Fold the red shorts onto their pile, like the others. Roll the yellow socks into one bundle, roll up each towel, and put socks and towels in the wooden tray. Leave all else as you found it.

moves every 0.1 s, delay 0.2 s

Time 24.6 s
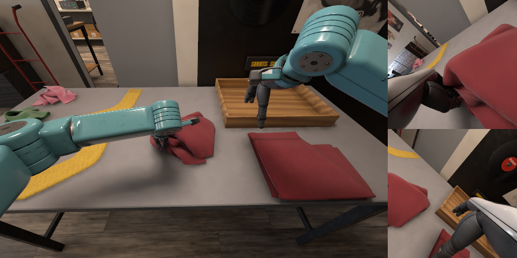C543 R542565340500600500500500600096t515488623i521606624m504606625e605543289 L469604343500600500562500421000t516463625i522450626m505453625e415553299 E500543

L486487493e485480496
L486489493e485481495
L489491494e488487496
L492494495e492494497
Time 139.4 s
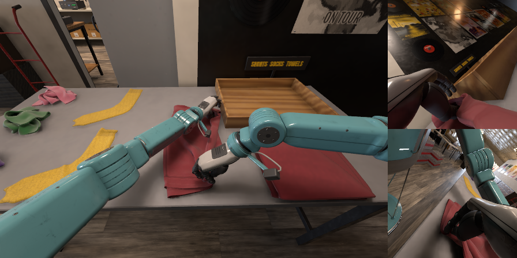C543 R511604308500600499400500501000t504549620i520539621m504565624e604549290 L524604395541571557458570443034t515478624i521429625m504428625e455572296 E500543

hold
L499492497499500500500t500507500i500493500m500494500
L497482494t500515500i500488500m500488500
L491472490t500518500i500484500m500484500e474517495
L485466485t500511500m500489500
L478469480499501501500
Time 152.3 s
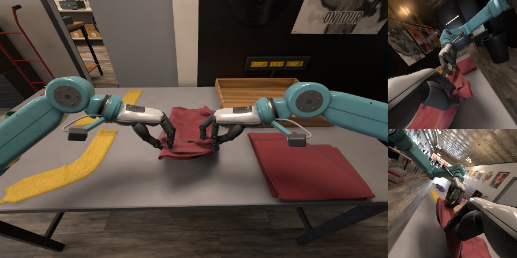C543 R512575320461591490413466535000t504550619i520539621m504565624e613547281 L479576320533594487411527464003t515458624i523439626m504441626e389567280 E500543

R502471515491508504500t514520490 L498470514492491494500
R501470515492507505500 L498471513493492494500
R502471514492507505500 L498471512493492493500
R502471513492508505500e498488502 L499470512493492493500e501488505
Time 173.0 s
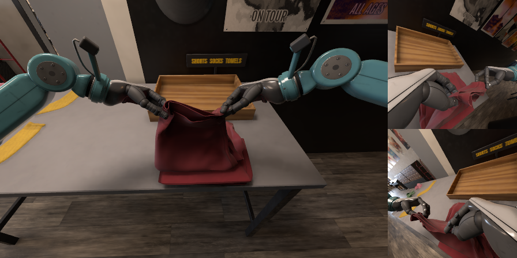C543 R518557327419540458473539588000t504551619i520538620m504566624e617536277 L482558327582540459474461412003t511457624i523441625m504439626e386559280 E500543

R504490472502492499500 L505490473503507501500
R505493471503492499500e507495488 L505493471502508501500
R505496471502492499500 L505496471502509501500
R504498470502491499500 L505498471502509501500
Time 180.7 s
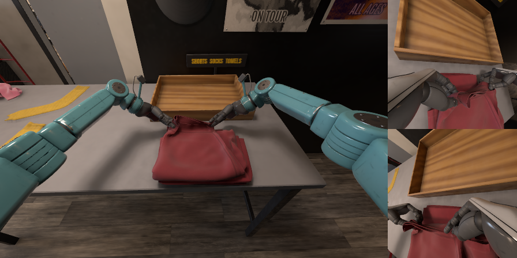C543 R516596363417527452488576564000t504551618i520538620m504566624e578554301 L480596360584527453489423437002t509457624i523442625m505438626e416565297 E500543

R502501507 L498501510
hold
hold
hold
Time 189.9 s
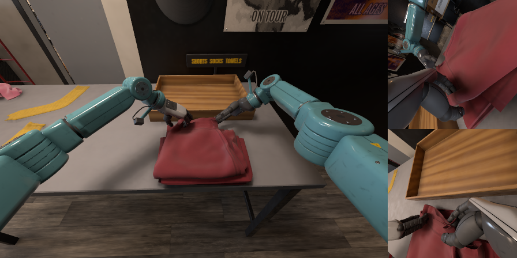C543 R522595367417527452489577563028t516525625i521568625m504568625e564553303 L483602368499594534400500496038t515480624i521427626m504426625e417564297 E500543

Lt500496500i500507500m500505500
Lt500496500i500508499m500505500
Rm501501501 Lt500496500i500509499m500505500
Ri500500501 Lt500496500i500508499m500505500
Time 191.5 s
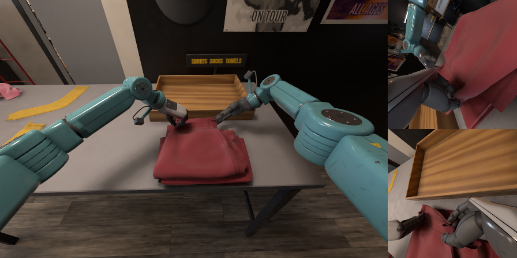C543 R522595367417527452488577563028t516525625i521569626m504568625e564553303 L483602368499594534400500496002t515464626i522447626m504447627e417564297 E500543

Ri500499500
Ri500499499
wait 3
Ri500514501
Ri499517502
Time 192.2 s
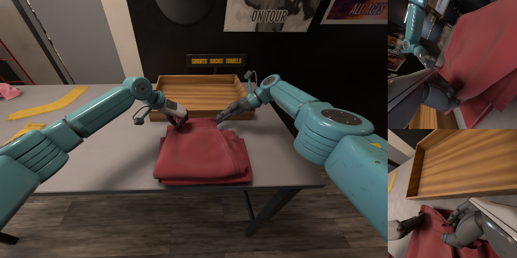C543 R522595367417527452489577563028t516525625i521568625m504568625e564553303 L483602368499594534400500496000t515463625i522448626m503448626e417564297 E500543

Ri499515501
Ri499509501
Ri500507500
Ri500506500
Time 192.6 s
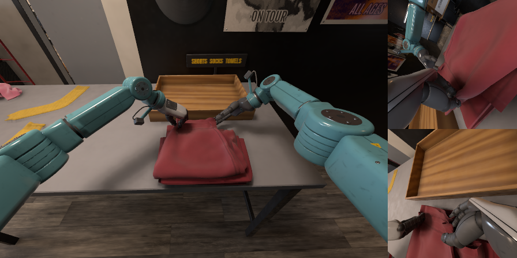C543 R522595367417527452489577563036t516525625i521584626m504568625e564553303 L483602368499594534400500496000t515463625i522448626m503448626e417564297 E500543

Ri500506500
Ri500505500
Ri500505500
Ri500505499
Ri500506499
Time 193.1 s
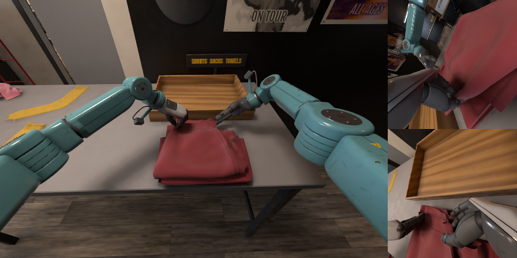C543 R522595367417527452489577563042t516525625i521595627m504568625e564553303 L483602368499594534400500496000t515463625i522448626m503448626e417564297 E500543

Ri500506499
hold
Ri500502499
hold
R502499500501499500500e508499499 L498501500500500498500
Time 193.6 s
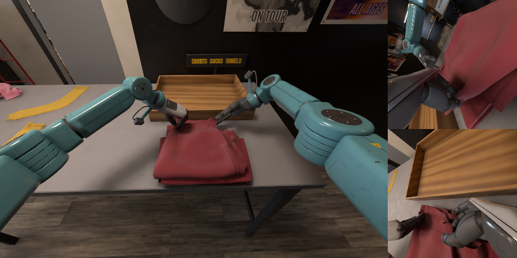C543 R522595367417527452489577563045t515525624i521602625m504568625e564553303 L483602368499594534400500496000t515463625i522448626m503448626e417564297 E500543

R504497500502499500500e516498499 L496499500500500495500
R508494500504498500500e522497498 L494498499500500491500
R511492499505497500500 L492497499501500488500
R513490498506496499500 L491498499501500486500
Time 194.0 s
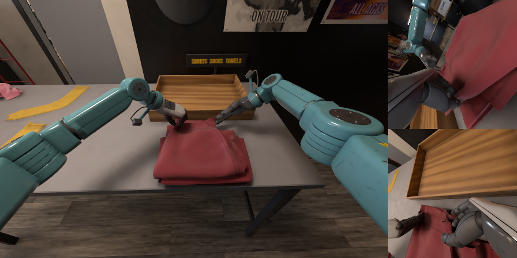C543 R523594367417528451488575565044t515525624i521599626m504568625e567553303 L483602368504594534400505496000t515463625i522448626m503448626e416565297 E500543

R513489498508495499500 L491498499500500485500
R513489497509493499500 L492499499500500486500
R513488496509493499500 L491500499500500486500
R513488495509492498500 L490501499500500486500
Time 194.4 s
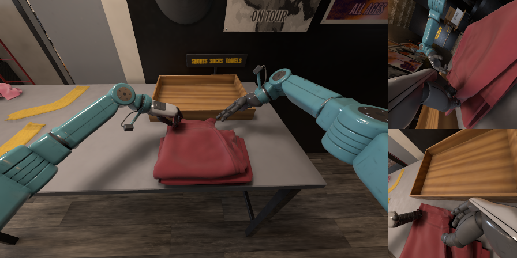C543 R530590366422536448483567572044t515525624i521599626m504568625e578550301 L479601367525590535404528496000t515462625i522448626m503447626e410572291 E500543

R513487494509491498500 L490501498500500486500
R512487494510491497500 L491502498499500486500e496511491
R511487494510491497500 L492502499499501487500
R509490494508492498500 L493501499500501490500
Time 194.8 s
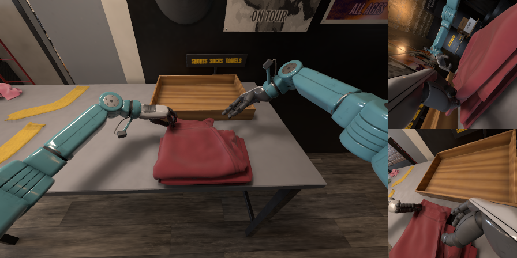C543 R536585364430546445476557579044t515525624i521599626m504568625e585547299 L476601366544583534412547496000t514462625i522448626m503447626e407578287 E500543

R507492496506494498500 L495502499499501493500
R504495497504496499500 L497501500499500496500
hold
R500501500500500500500 L500501500
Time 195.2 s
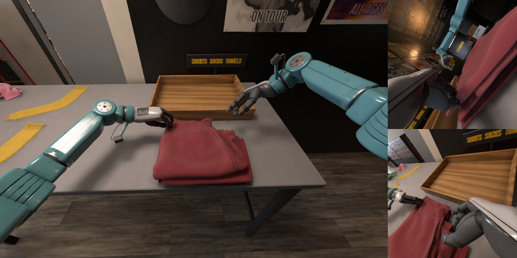C543 R539581362437553444470550581044t515525624i521599626m504568625e589544298 L474601366553578533418557496000t514462625i522448626m503447626e408580285 E500543

hold
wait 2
Lt505466484i496524489m502512494
Lt503479491i498513494m501504496
Lt502499498i499495499m500493499
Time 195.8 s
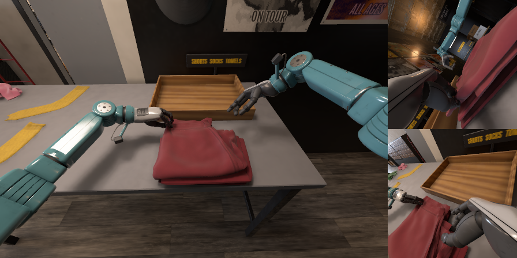C543 R539581362437553444470550581044t515525624i521599626m504568625e589544298 L474602366553578533418557496000t514462625i522448626m503447626e408581285 E500543

Lt501511499i499487500m499488499
Lt501514500i499486499m499487500
Lt500514500i499486499
Lt500505500i499494499m500496500
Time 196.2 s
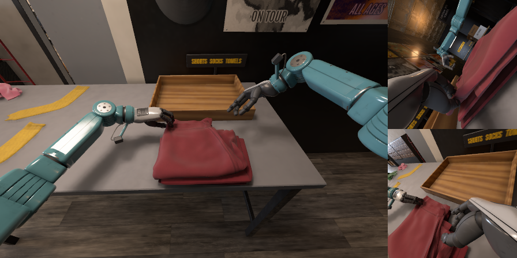C543 R539581362437553444470550581044t515525624i521599626m504568625e589544298 L474602366553578533418557496012t515466624i522440626m504438625e408581285 E500543

Li500499500
Lm500501500
Lt500499500
hold
hold
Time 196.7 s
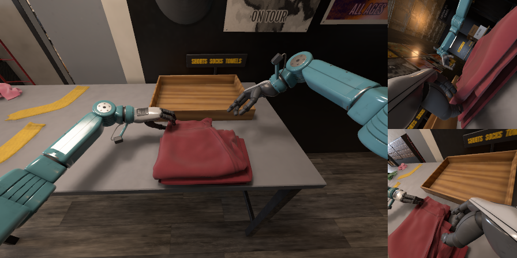C543 R539581362437553444470550581044t515525624i521599626m504568625e589544298 L474602366553578533418557496027t515474624i521432625m504433625e408581285 E500543

R501497498502498499500 L498499500
R502495496505495497500 L496497499
R503493494509492496500 L492493499
R504491492511490495500 L489490499
R504490492512490494500 L488487498
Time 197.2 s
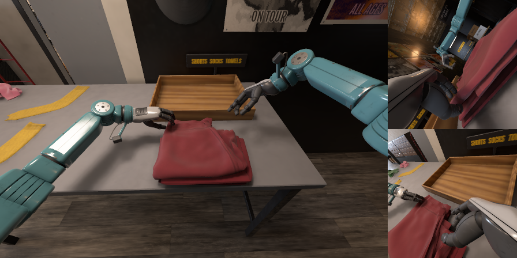C543 R540580361441558444467546582044t515525624i521599626m504568625e590543297 L473601366553578533418557496027t515474624i521432625m504433625e407580285 E500543

R504490492512491494500 L486485496499498501500
R503491492512491494500e514488492 L484481493498494504500
R503492493512492494500 L484477490496490506500
R503493493512493495500 L486476488494488507500
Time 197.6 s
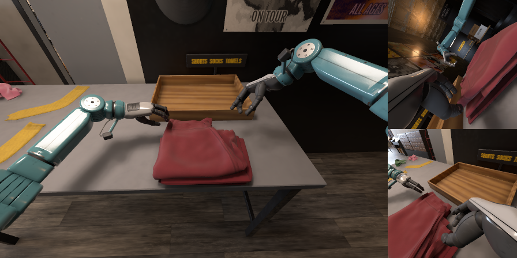C543 R542577357455573448458534584044t515525624i521599626m504568625e596540295 L467595365551579533417556494027t515474624i521432625m504433625e403578284 E500543

R503493494511494495500 L487477488494487508500
R502494494511494495500 L486478488493487507500e476474491
R502494493512494495500 L485478489492487506500
R502493492512494495500 L485480490491487505500
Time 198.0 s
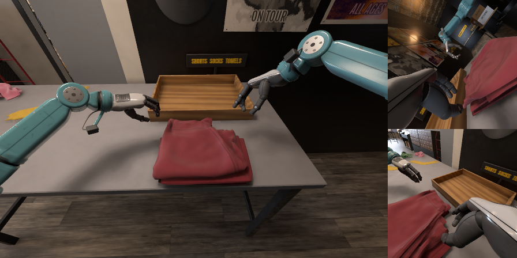C543 R544574355468585459451522584044t515525624i521599626m504568625e603535290 L459584359534588534415544471027t515474624i521432625m504433625e388568278 E500543

R502494492512495495500 L486482491490487505500
R502494493512495495500 L486483492490487504500
R503495493511496495500 L486484492490487504500
R502495492511497495500 L487485493489487503500
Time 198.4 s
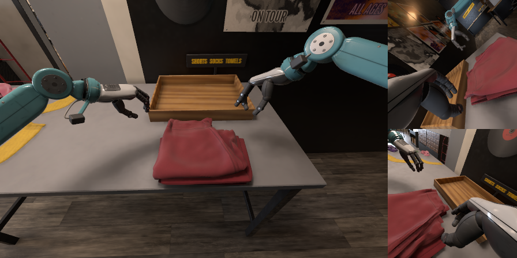C543 R545572352476593472446512584044t515525624i521599626m504568625e608534286 L453577355522593528419534452027t515474624i521432625m504433625e384561276 E500543

R501496493510497495500 L488487494489488503500
R501497495508497496500 L490491495491491502500
R501498496506498498500 L493494497493494501500
L497497499496496500500
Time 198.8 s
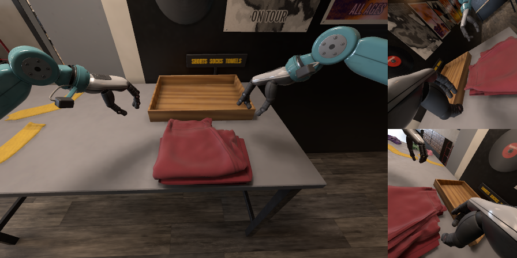C543 R546570350485598487442502582044t515525624i521599626m504568625e613532281 L447571351513598516429520433027t515474624i521432625m504433625e382554276 E500543

hold
hold
hold
B501503500
B501507500
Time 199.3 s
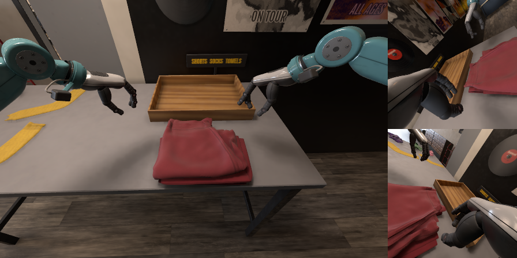C543 R546570349486598490442500581044t515525624i521599626m504568625e614532280 L446570351513598513431518429027t515474624i521432625m504433625e382553276 E500543

L499501500 B502512500
B504518500
L499500500 B505523499
B506527499
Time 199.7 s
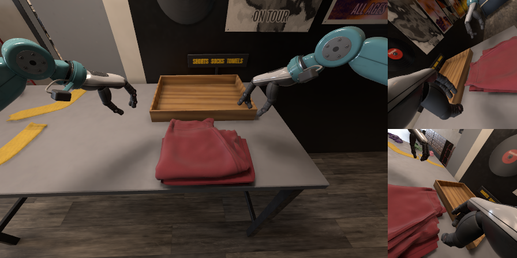C543 R546570349486598490441500581044t515525624i521600626m504568625e612532281 L446570351513598513431518430027t515474624i521432625m504433625e380553277 E500543

B506532500
B507537500
B508541499
B509545499
